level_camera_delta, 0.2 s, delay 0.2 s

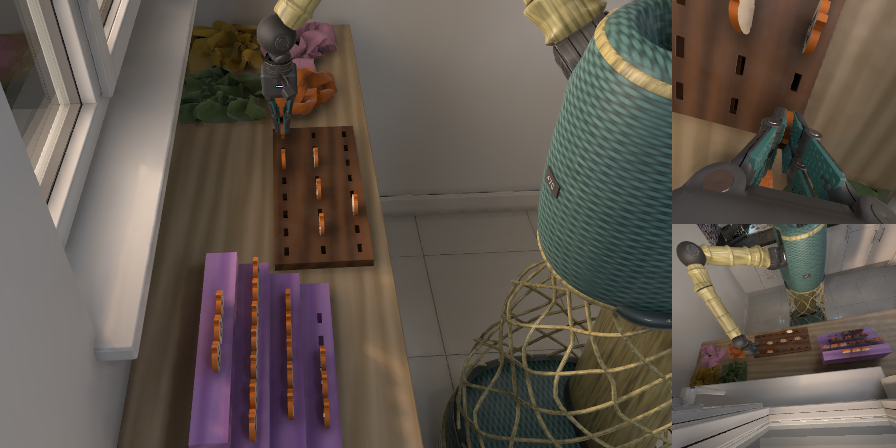R -122 964 1364, 0 100 0, -100 0 -7, 7. Camera 1026, 1 69 72, 100 -1 0

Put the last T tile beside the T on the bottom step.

R509436454500500500493
